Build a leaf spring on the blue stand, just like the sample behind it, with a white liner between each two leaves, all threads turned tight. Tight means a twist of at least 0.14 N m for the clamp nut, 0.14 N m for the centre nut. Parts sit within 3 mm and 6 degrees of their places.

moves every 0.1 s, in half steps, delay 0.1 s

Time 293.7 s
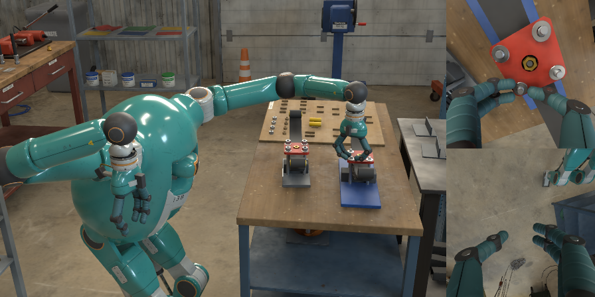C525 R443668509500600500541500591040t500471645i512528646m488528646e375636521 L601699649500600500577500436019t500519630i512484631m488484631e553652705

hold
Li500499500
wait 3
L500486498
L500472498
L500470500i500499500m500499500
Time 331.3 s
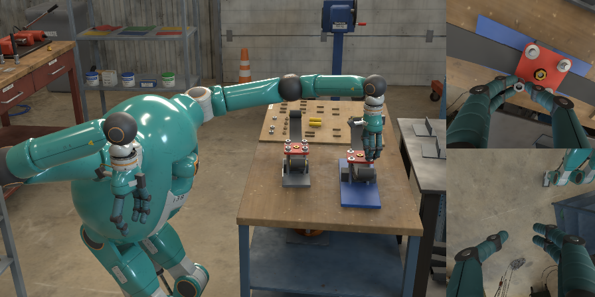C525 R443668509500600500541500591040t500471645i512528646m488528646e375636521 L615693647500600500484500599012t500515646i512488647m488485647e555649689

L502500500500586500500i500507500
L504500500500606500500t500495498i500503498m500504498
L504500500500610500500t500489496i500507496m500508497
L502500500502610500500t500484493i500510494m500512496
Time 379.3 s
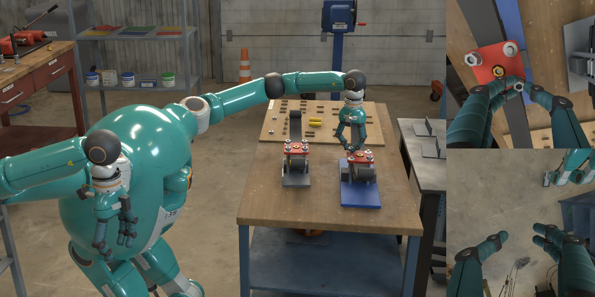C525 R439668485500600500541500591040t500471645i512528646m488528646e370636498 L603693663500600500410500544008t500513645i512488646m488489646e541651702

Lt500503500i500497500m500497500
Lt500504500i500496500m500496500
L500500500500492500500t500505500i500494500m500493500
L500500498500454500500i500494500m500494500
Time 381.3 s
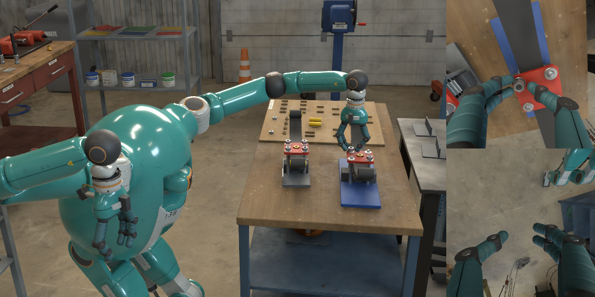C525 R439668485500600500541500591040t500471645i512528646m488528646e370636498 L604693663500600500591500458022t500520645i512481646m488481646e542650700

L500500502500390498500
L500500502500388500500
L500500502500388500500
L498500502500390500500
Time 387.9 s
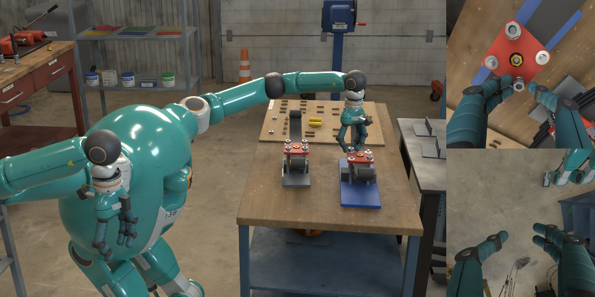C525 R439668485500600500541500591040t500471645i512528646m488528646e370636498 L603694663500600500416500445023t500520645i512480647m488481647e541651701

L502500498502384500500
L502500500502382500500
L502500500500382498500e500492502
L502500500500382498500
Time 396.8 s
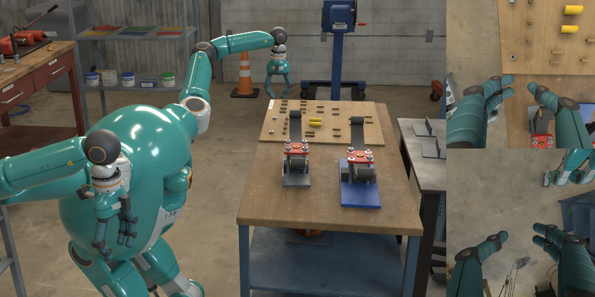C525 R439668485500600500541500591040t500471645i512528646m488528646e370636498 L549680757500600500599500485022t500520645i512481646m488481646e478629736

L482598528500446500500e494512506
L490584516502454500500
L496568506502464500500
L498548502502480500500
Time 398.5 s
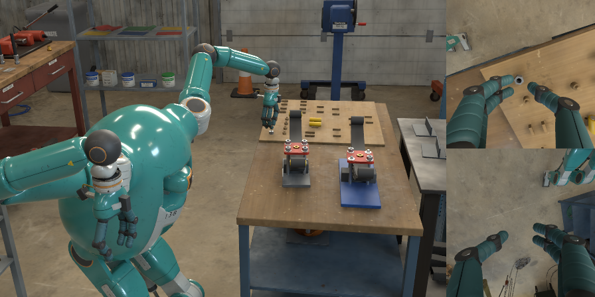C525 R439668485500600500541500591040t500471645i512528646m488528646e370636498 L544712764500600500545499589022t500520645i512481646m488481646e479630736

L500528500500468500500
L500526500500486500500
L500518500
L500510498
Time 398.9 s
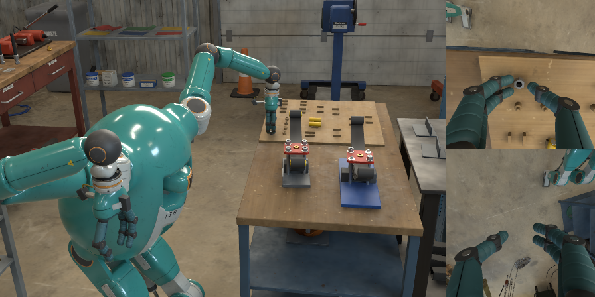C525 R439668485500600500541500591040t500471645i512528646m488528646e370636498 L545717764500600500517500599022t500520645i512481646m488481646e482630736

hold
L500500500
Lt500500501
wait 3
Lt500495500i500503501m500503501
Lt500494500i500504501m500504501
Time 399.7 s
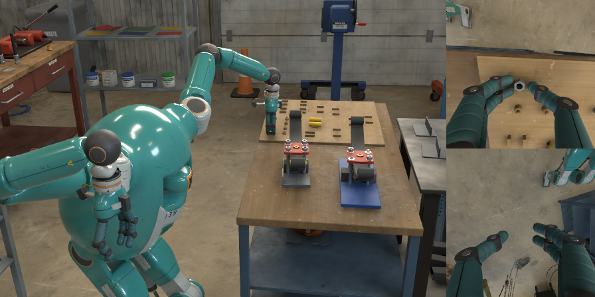C525 R439668485500600500541500591040t500471645i512528646m488528646e370636498 L545719763500600500517500599022t500520646i512481646m488481646e482630736

Lt500494500i500505500m500505500
Lt500494500i500506500m500506500
Lt500494500i500506500m500506500
Lt500499500i500501500m500506500
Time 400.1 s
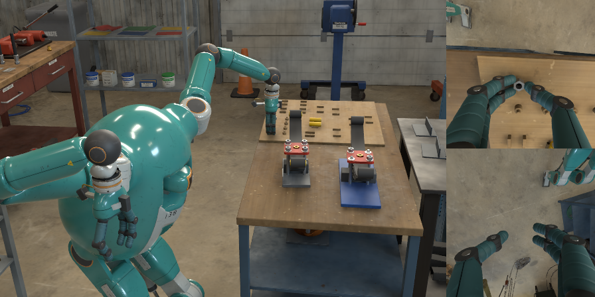C525 R439668485500600500541500591040t500471645i512528646m488528646e370636498 L545719763500600500517500599012t500514646i512485647m488485647e482630736

Lm500507499
Li500500499m500508499
Lm500508499
Lt500496498i500502499m500504498
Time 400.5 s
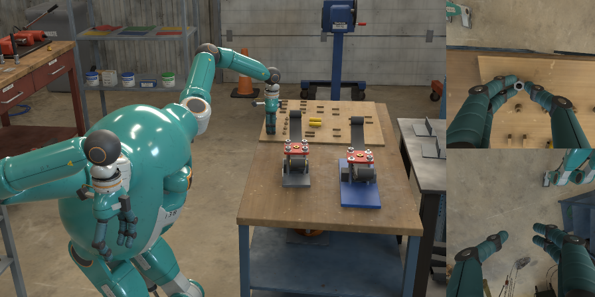C525 R439668485500600500541500591040t500471645i512528646m488528646e370636498 L545718763500600500517500599010t500514647i512486647m488488648e482630736

Lt500492497i500506498m500507497
Lt500487495i500510497m500510495
Lt500485494i500512496m500512495
Li500511496m500512495
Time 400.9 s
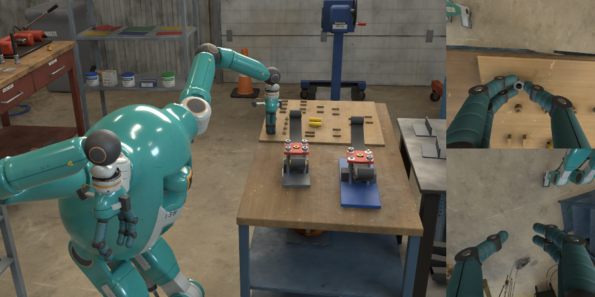C525 R439668485500600500541500591040t500471645i512528646m488528646e370636498 L545718763500600500517500599007t500512646i512487647m488489647e482630736

Lt500487494
Lt500491496i500507497m500509496
hold
L500496500
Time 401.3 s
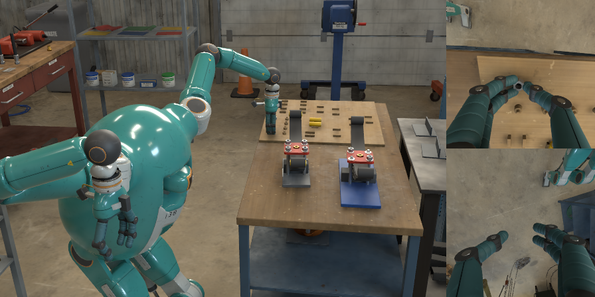C525 R439668485500600500541500591040t500471645i512528646m488528646e370636498 L545719763500600500517500599006t500512646i512487647m488490647e482630736

L500474500500498500500m500508497
L502444498500494500500
L506414492500482500500
L510392486500470500500e482476490
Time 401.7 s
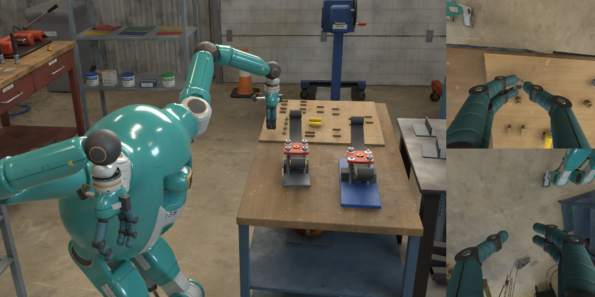C525 R439668485500600500541500591040t500471645i512528646m488528646e370636498 L545710763500600500513500599007t500512646i512487646m488490647e481629735

L518384474500466498500t500490496i500508497m500509497e490476488
L528386462500464498500t500489495i500509497m500510496e504476486
L540394446498462500500t500487494i500510496m500511495
L549402434498462500500
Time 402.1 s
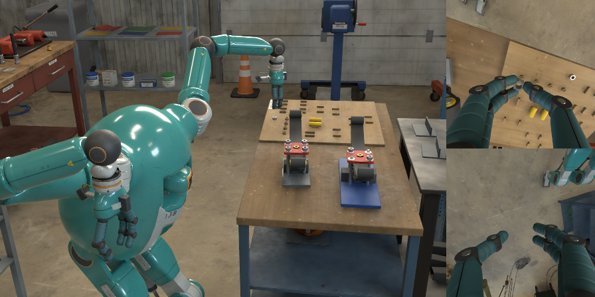C525 R439668485500600500541500591040t500471645i512528646m488528646e371636498 L549685757501600501487499599006t500512646i512487646m488490647e478623732

L559418419498462500500
L565434411498462500500i500511496m500511496
L571450403498462500500e564506487
L573464399498462500500e572520489
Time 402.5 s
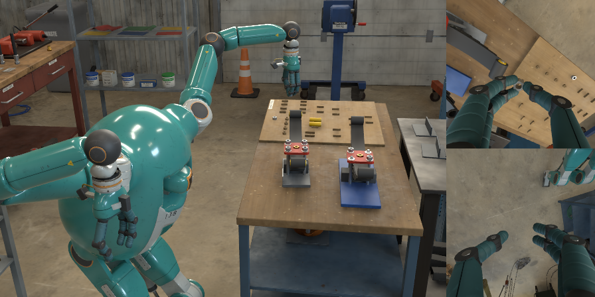C525 R439668485500600500541500591040t500471645i512528646m488528646e371636498 L562668739500600500460500592006t500512645i512487646m488490647e487619728

L575478397498462500500e582534489
L571488399500466500500e592560493
L549494430500476500500e574560495
L526498464498486498500e542540498
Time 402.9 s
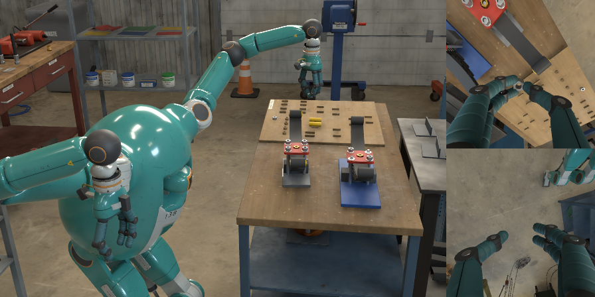C525 R439668485500600500541500591040t500471645i512528646m488528646e370636498 L577663717500600501438499578006t500512645i512487646m488490647e505627726

L514500480498492498500e524524498
L512500482500494500500
L512504482500494500500
L514502482500494500500
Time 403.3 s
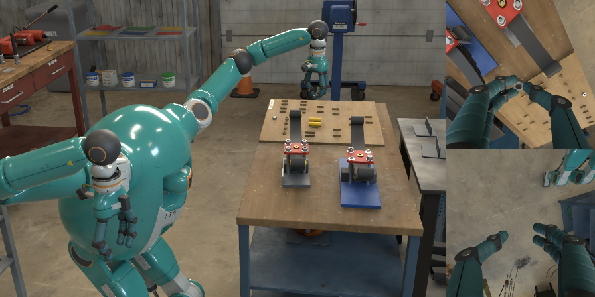C525 R439668485500600500541500591040t500471645i512528646m488528646e370636498 L580663713500600500432500574006t500512645i512487646m488490647e513634726

L514500480500494500500e524520490
L514502480500494500500e520508490
L514498480500494500500e512498488
L514500480500494500500e514496488
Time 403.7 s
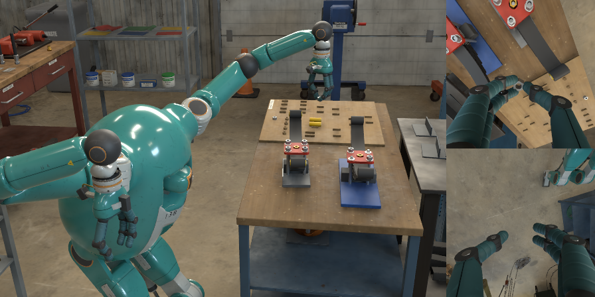C525 R439668485500600500541500591040t500471645i512528646m488528646e370636498 L583663709500600500429500570006t500512645i512487646m488490647e518638724

L514498480500494500500
L528502462500492500500
L551514428500486500500e556508453
L569522401500486500500e569510433
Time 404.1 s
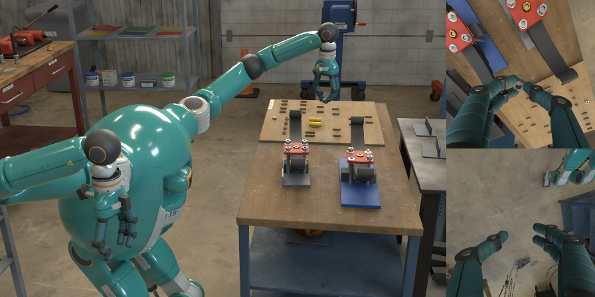C525 R439668485500600500541500591040t500471645i512528646m488528646e370636498 L588664702500600500425500566006t500512645i512487646m488490647e523638720

L573528395
L571538397502498498500
L569544401
L565552409
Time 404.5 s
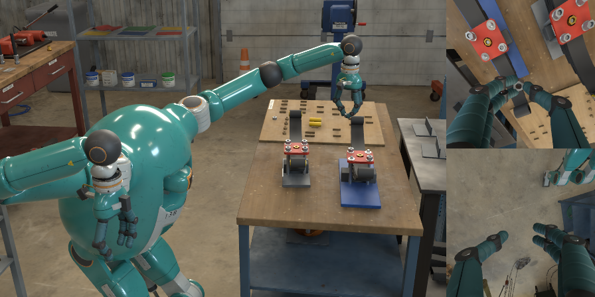C525 R439668485500600500541500591040t500471645i512528646m488528646e370636498 L604671680500600500421500562006t500512645i512487646m488490647e538641704

L557556419
L543556438
L532554458
L520548476
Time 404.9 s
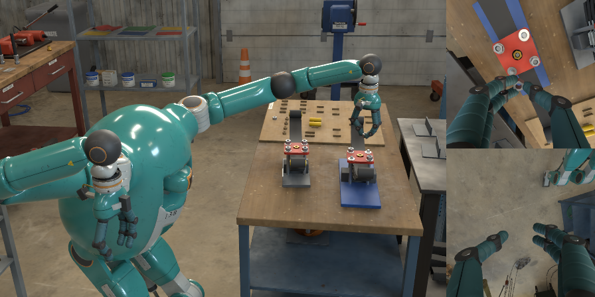C525 R439668485500600500541500591040t500471645i512528646m488528646e370636498 L616683663500600500421500562006t500512645i512487646m488490647e547646686

L508538488
L502524496
hold
hold
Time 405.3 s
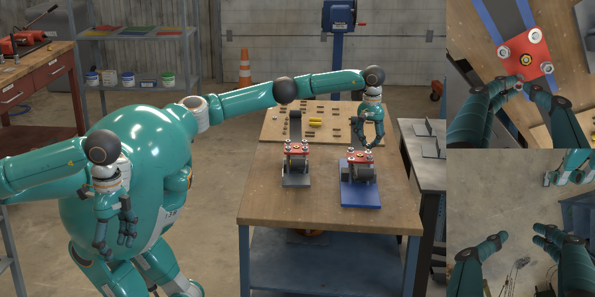C525 R439668485500600500541500591040t500471645i512528646m488528646e370636498 L617690661500600500421500562006t500512645i512487646m488490647e549649683

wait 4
L502502500
hold
L500504500
L500506500
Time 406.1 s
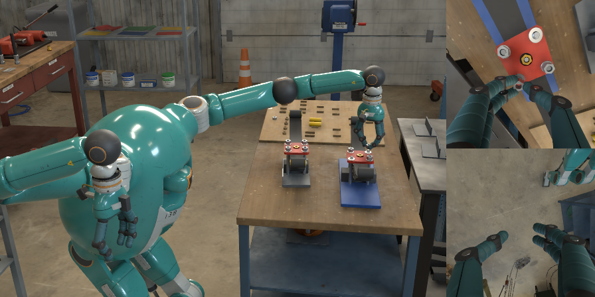C525 R439668485500600500541500591040t500471645i512528646m488528646e370636498 L618690661500600500421500562006t500512645i512487646m488490647e549650683

L500506500
L500506500
L500508500
L500508500
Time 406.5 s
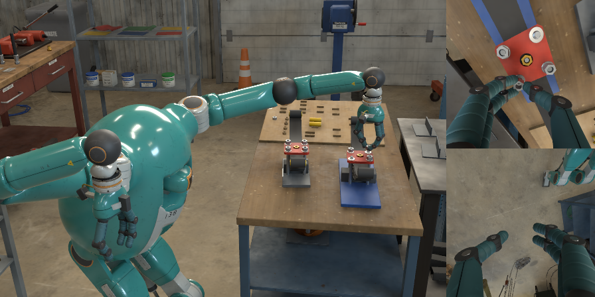C525 R439668485500600500541500591040t500471645i512528646m488528646e370636498 L618691661500600500421500562006t500512645i512487646m488490647e549650684

L500506500
L500504500
Lt500491496i500508496m500507497
L500504500t500490496i500509496m500508497
L500500500t500488495i500510496m500510496
Lm500509496
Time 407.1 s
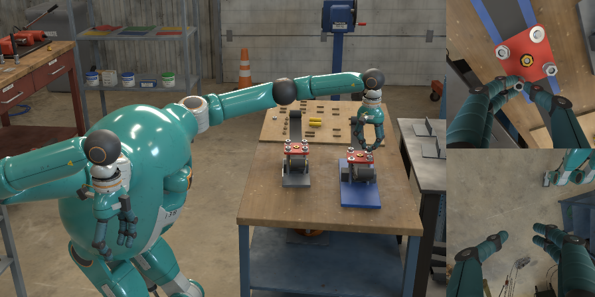C525 R439668485500600500541500591040t500471645i512528646m488528646e370636498 L618692661501600500421500562006t500512646i512488646m488490647e549651684

hold
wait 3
L500502500500510500500
L500502498500524500500
L500502498500546502500
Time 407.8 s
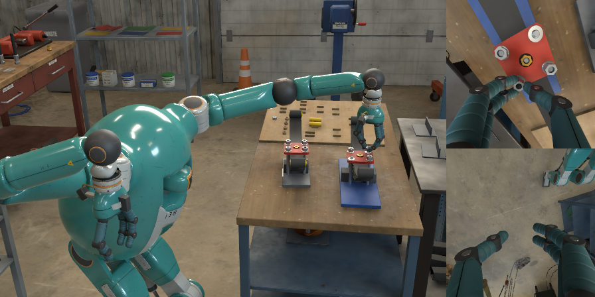C525 R439668485500600500541500591040t500471645i512528646m488528646e370636498 L618692661501600500425500566006t500512646i512488646m488490647e549651684

L500502498500570502500t500487494
L500502498500588502500
L500502500500600500500i500510496
L500502498500604500500
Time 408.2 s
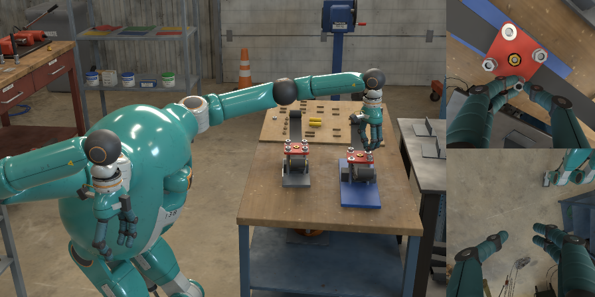C525 R439668485500600500541500591040t500471645i512528646m488528646e370636498 L618692661500600500470500596006t500512645i512488646m488490647e549651684

L500502498500604502500
L500502498502604502500
L500502498502606502500
L500502498500606502500
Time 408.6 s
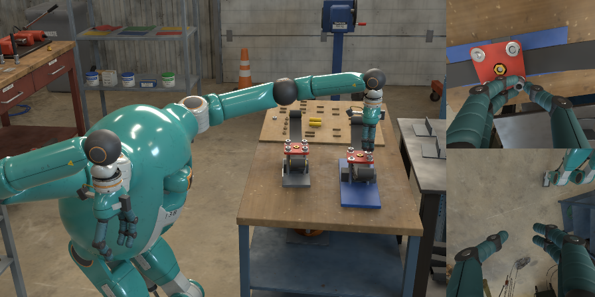C525 R439668485500600500541500591040t500471645i512528646m488528646e370636498 L618692661501600500546499589006t500512645i512488646m488490647e549650683

L500502498500604502500
L500502498500604502500
L498502498500604502500
L498502498500604500500
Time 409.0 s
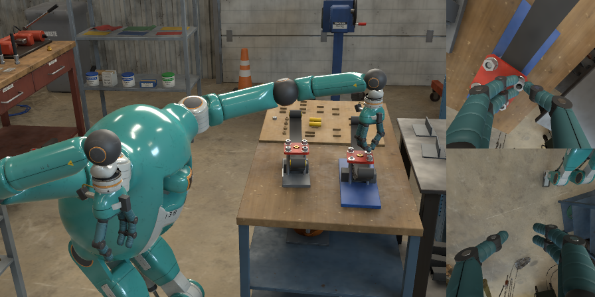C525 R439668485500600500541500591040t500471645i512528646m488528646e370636498 L619692660500600500595500530006t500512645i512488646m488490647e549650682

L498502498500604500500
L498502498500606502500
L498502498500606502500
L498502498500604500500
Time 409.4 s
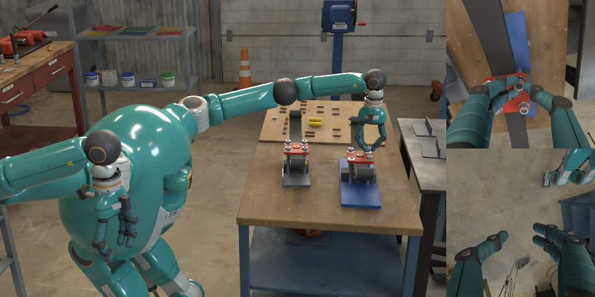C525 R439668485500600500541500591040t500471645i512528646m488528646e370636498 L619693660500600500589500454006t500512645i512488646m488491646e549650682

L498502500500604500500
L498502500500604502500
L498502500500604502500
L498502500500602500500
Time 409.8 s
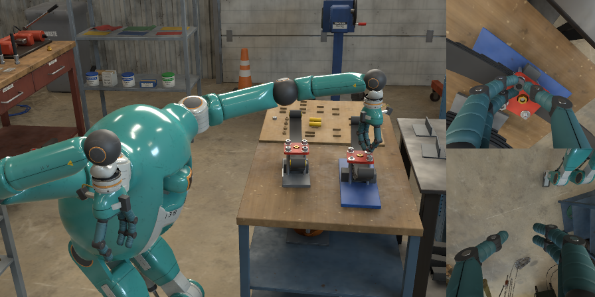C525 R439668485500600500541500591040t500471645i512528646m488528646e370636498 L618693660500600500530500405006t500512645i512488646m488490647e549650682

L498502500500602500500
L498502500500604500500
L498502502500604500500
L500502502500604502500
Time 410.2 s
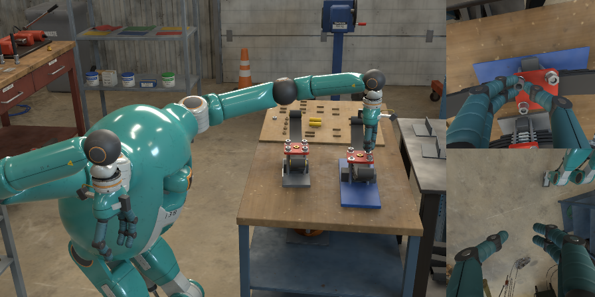C525 R439668485500600500541500591040t500471645i512528646m488528646e370636498 L618693660500600500455500411006t500512645i512488646m488490647e549650684

L500502502500604502500
L500502502500604500500
L500502502500604500500
L500502502500604502500
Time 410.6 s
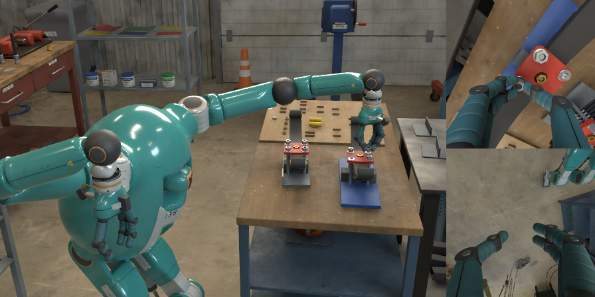C525 R439668485500600500541500591040t500471645i512528646m488528646e370636498 L617693660500600500405500469006t500512645i512488646m488490647e549650684

L500502500500596502500
L500500500500560500500
L500500498500522500500
hold
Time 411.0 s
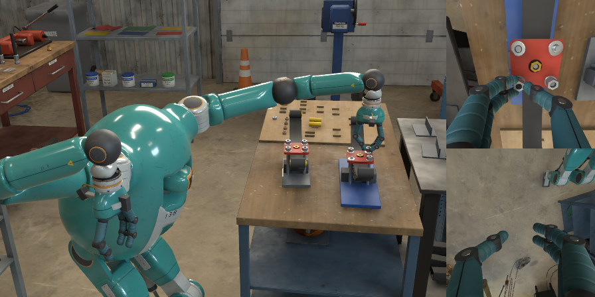C525 R439668485500600500541500591040t500471645i512528646m488528646e370636498 L617693661501600500403500524006t500512645i512488646m488490647e548650685

hold
L500500498500498500500t500490496i500508497m500507498
L500500498500496500500t500496499i500503499m500502499
Lt500501500i500499500m500499500
Lt500502500i500498500m500498500
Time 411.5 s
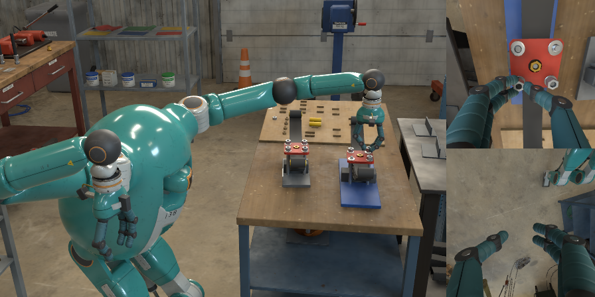C525 R439668485500600500541500591040t500471645i512528646m488528646e370636498 L617693661500600500403500523007t500512646i512488646m488490647e549650684

Lt500503500i500497500m500497500
L500500498500492500500t500504500i500496500m500496500
L500500498500452500500t500505499i500493500m500492499
L500500498500412500500i500495500m500492499
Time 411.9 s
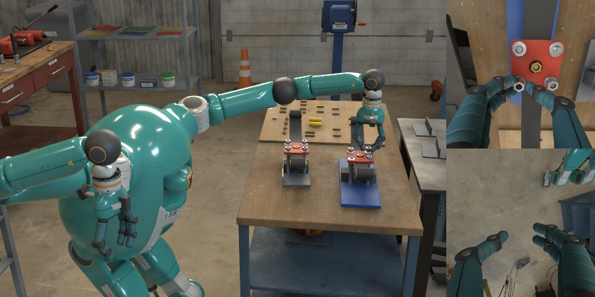C525 R439668485500600500541500591040t500471645i512528646m488528646e370636498 L617693660500600500401500516015t500516646i512484646m488486647e549650684

L500500498500392498500t500503500i500498501m500495500
L502500498500390498500m500499500
L502500500500388498500i500501500
L502500500500388498500
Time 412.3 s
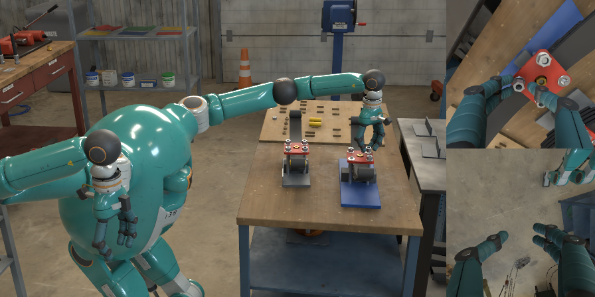C525 R439668485500600500541500591040t500471645i512528646m488528646e370636498 L618693660500600500420500440023t500520645i512481647m488480646e549650684

L500500498500390498500m500501500
L502500498500388500500
L502500500500388500500
L502500500500388498500
